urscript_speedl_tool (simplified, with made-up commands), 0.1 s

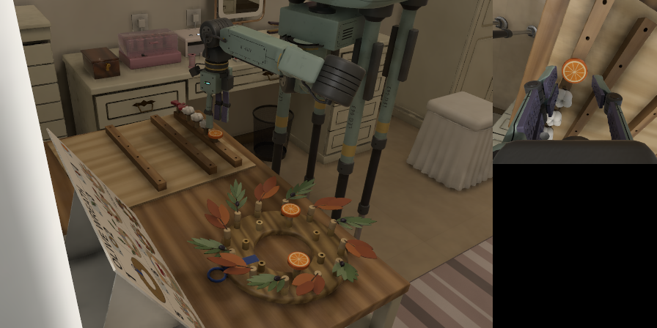R -59 567 1162, 0 100 -1, -51 -1 -86, 48. Base. Camera 672, 3 52 85, 100 -5 0

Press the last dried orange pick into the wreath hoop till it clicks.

speedl(in_tool([0.004, -0.008, 0.099, 0.00, 0.00, 0.00]), a=5)
rq_move(141)
set_base([0.000, 0.000, 0.00])
